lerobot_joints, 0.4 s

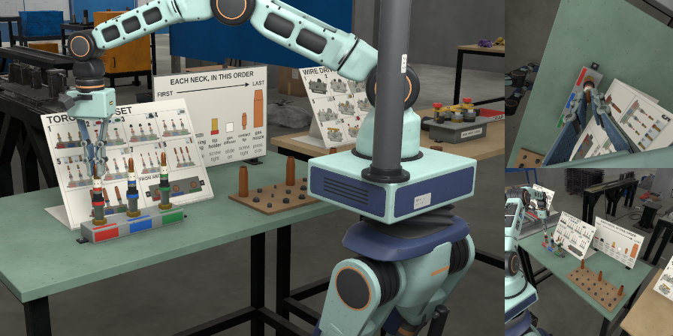R joints -44 57 -7 54 6 69 88, 529 431 175, 0 0 -100, 77 64 0, 11. Torso joints 431. Base. Camera -822 1045 586, 75 -60 -28, -62 -78 0
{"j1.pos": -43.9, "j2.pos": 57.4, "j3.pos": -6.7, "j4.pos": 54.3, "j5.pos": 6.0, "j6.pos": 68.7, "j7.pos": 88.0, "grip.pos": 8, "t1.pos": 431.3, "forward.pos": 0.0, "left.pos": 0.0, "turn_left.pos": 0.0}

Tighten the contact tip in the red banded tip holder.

{"j1.pos": -47.7, "j2.pos": 57.5, "j3.pos": -14.4, "j4.pos": 54.6, "j5.pos": 12.7, "j6.pos": 69.1, "j7.pos": 124.7, "grip.pos": 0, "t1.pos": 431.5, "forward.pos": -0.1, "left.pos": 0.1, "turn_left.pos": 0.0}
